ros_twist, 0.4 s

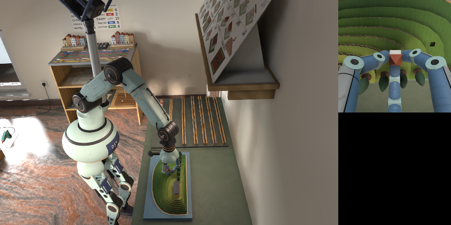R 505 -175 923, -3 -2 -100, 25 97 -2, 13, tips 0 -15 147, 15 10 147, -9 5 146. Base. Camera 822 -1022 1909, -27 77 -57, 95 29 -6

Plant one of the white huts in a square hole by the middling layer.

twist: {linear: {x: 0.000, y: 0.000, z: -0.020}, angular: {x: -0.01, y: 0.01, z: 0.00}}
gripper: {position: 0.000}
thumb: {thumb_x: 0.000, thumb_y: 0.000, thumb_z: 0.000}
index: {index_x: 0.000, index_y: 0.000, index_z: 0.000}
middle: {middle_x: 0.000, middle_y: 0.000, middle_z: 0.000}
cmd_vel: {linear: {x: 0.000, y: 0.000}, angular: {z: 0.000}}
